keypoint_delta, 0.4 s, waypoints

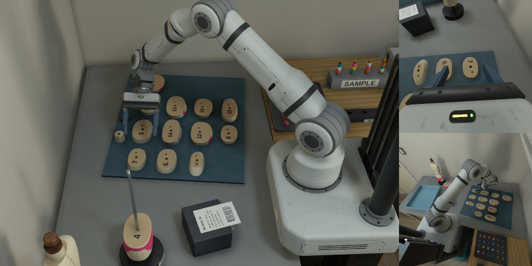R -189 1048 1083, -5 68 -73, -100 0 6, 82. Base. Camera 1153, 0 70 72, 100 0 0

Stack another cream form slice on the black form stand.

R493530589499501500499501501
